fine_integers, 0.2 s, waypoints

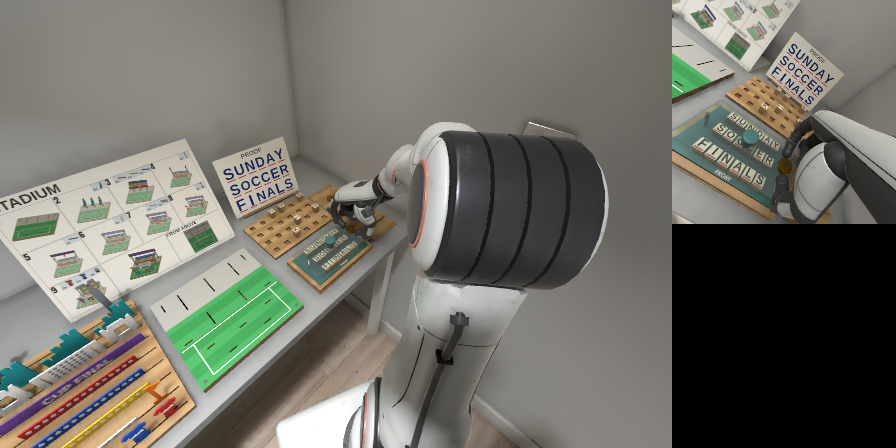R 537 -138 41, -1 0 -100, 92 40 -1, 17, tips 22 40 155, 28 92 157, 9 63 99, -14 58 89, -30 58 79. Camera 17 124 637, 66 -27 -70, -38 -92 0
53714,-13831,4052,-17194,-26174,75,1680,2162,3959,15493,2772,9226,15660,929,6311,9886,-1381,5799,8853,-3037,5797,7943

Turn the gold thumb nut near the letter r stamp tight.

53735,-13851,4074,-17246,-26247,59,1030,787,4470,15493,4115,8710,15661,928,6311,9856,-1389,5795,8808,-2998,5800,7955
